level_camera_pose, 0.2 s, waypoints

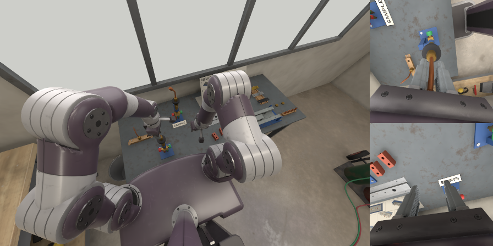R 73 710 374, -7 96 29, -98 0 -22, 51. L -141 610 286, 0 100 0, -6 0 -100, 22. Base. Camera 1728, 0 86 50, 100 0 0
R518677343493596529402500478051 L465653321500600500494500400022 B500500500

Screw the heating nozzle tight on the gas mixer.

L465652322500600500449500414000
